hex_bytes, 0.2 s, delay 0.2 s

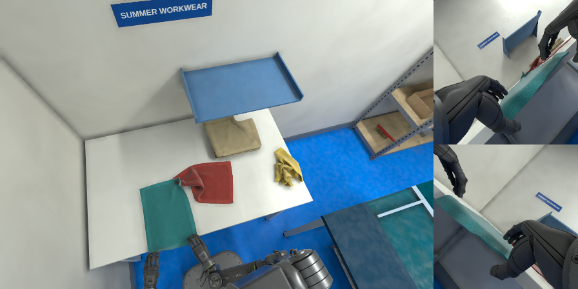R -53 1210 86, -41 70 58, -40 -71 58, 55, tips 13 6 104, 18 73 106, 3 73 105, -11 73 102, -23 75 92. L -214 1208 14, -1 70 71, 1 71 -70, 54, tips 13 -6 104, 17 -73 105, 3 -72 105, -10 -73 102, -23 -75 92. Base. Camera 1214, 5 88 47, 100 -6 0

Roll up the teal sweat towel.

7EF82582B8008008004FF8008008008008008008008008008008008008008008007E37E989C80080080052D800800800800800800800800800800800800800800800800800800
